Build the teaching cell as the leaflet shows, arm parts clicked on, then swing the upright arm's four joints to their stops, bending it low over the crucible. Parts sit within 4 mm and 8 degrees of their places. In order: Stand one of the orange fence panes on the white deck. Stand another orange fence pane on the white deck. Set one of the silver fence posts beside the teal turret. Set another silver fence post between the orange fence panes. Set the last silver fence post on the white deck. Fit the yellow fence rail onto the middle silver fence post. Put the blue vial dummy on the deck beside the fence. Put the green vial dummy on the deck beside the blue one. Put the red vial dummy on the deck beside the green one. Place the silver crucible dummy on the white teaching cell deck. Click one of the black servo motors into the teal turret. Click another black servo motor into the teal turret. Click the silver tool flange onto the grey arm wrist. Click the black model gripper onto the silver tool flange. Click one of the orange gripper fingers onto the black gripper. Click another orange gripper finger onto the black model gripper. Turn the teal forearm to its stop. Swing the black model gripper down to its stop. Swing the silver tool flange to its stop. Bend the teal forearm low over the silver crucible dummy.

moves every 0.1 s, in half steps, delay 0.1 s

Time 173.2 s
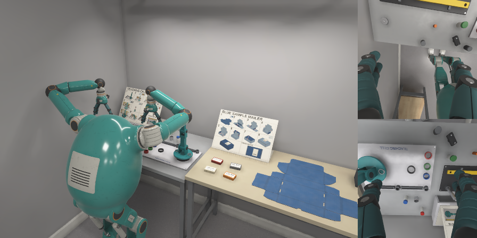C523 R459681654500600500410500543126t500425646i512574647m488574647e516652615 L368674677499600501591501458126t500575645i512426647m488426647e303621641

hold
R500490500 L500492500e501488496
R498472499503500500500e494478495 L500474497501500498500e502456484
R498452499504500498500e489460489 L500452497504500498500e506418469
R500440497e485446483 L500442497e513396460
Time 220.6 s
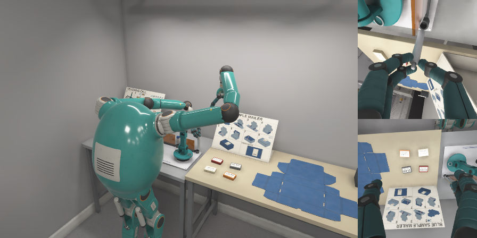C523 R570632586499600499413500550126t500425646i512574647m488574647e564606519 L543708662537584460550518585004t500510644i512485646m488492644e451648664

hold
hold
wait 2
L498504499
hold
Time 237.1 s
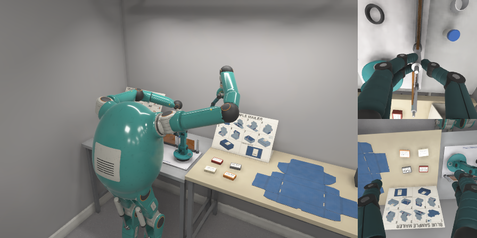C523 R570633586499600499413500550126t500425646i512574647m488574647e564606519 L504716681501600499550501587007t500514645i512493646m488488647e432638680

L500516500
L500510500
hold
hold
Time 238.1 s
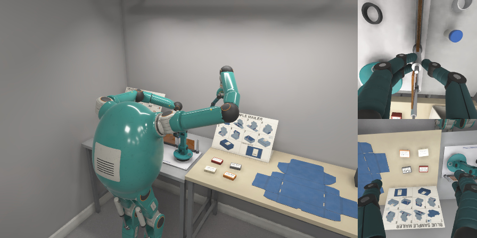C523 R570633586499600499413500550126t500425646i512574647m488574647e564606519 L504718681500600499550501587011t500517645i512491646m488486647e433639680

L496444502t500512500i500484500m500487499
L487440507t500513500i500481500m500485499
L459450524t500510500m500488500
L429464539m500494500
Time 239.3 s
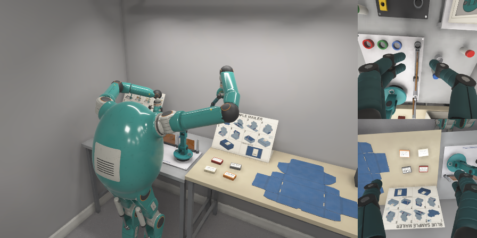C523 R570632586499600499413500550126t500425646i512574647m488574647e564606519 L461701704500600501549499587043t500531645i512471646m488471647e390625690

L408502550500502503500
L410498551
L408498553502500501500
L408498553
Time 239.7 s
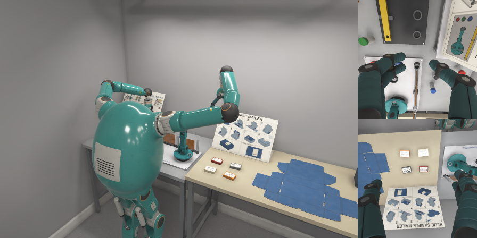C523 R570632586499600499413500550126t500425646i512574647m488574647e564606519 L440702715499600501550500587043t500531645i512471646m488471647e374624688

L410498551
L411500550502500501500
L419504546e459492484
L428508540
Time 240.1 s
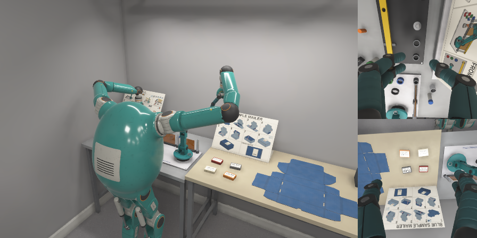C523 R570632586499600499413500550126t500425646i512574647m488574647e564606519 L421702725499600501550500587043t500531645i512471646m488471647e363623684

L446514531
L461524521
L480528512
L492528507
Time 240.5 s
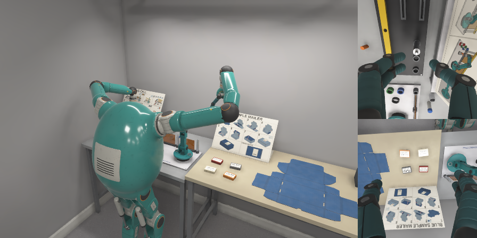C523 R570633586499600499413500550126t500425646i512574647m488574647e564606519 L412705730499600501550500587043t500531645i512471646m488471647e359624683

L497520500
L500506500
hold
hold
L502514501t500496500i500504500m500504500
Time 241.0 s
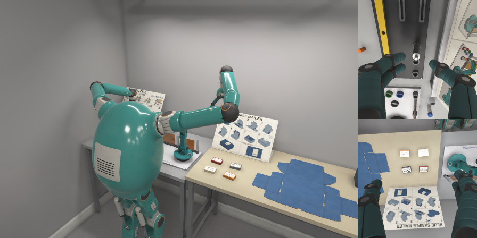C523 R570632586499600499413500550126t500425646i512574647m488574647e564606519 L412708731498600502550499587043t500531645i512471646m488471647e360626683

L503530500t500495500m500505500
L501542498i500504500
L500544500t500495500i500504500m500505500
L499536502t500495500i500504500m500505500
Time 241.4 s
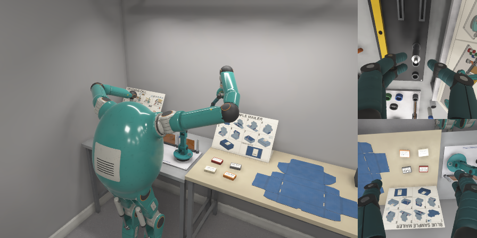C523 R570633586499600499413500550126t500425646i512574647m488574647e564606519 L412715731498600502550500586034t500526645i512475646m488475646e361630684

L500526500i500504500m500505500
L501512498t500496500i500504500m500505500
Lt500496500i500504500m500505500
L500500500t500496500i500504500m500505500
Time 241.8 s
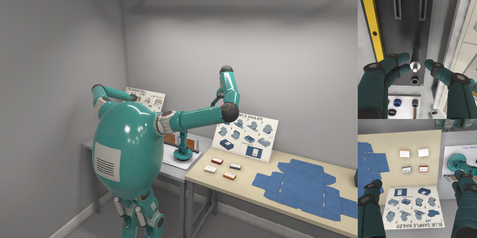C523 R570633586499600499413500550126t500425646i512574647m488574647e564606519 L412720731498600502550499586025t500521645i512479646m488480646e362631685

Lt500496500i500504500m500505500
Lt500496500i500504500m500505500
Lt500496500i500504500m500505500
Lt500496500i500504500m500505500
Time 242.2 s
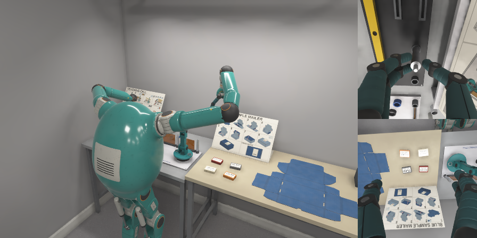C523 R570633586499600499413500550126t500425646i512574647m488574647e564606519 L412720731498600502550499586015t500517645i512483646m488486647e362631685

Lt500496500i500504500m500505500
Lt500501500i500499500m500502500
Lt500496499i500503499m500503499
Lt500491496i500506497m500506497
Lt500488495i500508497m500507496
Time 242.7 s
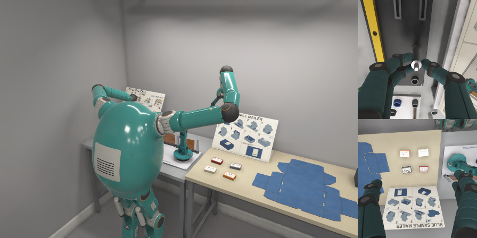C523 R570633586499600499413500550126t500425646i512574647m488574647e564606519 L412720731498600502550499586010t500514646i512485646m488490647e362631685

L500494500i500508497
L500474500i500509497m500507497
L504456498t500490496i500510497
L516446492
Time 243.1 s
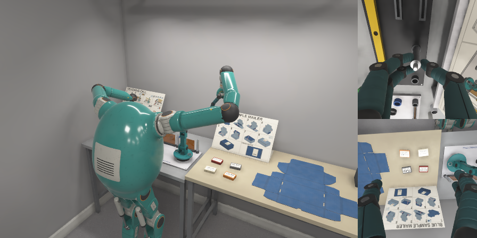C523 R570633586499600499413500550126t500425646i512574647m488574647e564606519 L412716731498600502550499587007t500512645i512486646m488491645e361629684

L536450480t500489495i500511496m500507498
L563462465
L581476454499500502500m500506498e542488515
L592486450e554492519
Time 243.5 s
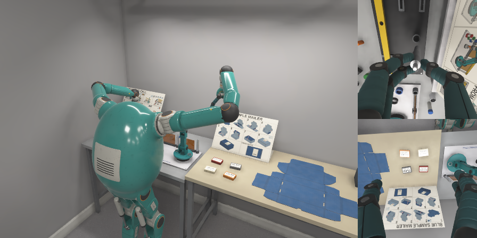C523 R570632586499600499413500550126t500425646i512574647m488574647e564606519 L420708726499600502550499587006t500512645i512486646m488492646e363626685

L593492448e559498518
L593494448
L592490450498500499500
L592494447497500500500
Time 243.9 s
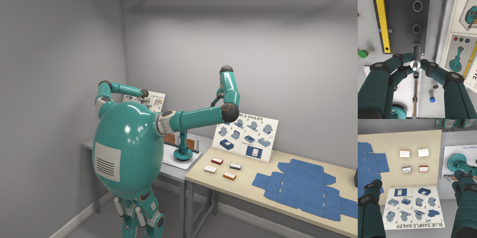C523 R570632586499600499413500550126t500425646i512574647m488574647e564606519 L442705714498600502550500587006t500512645i512486646m488492646e378626689

L588496452
L581500457
L568506461
L550516471
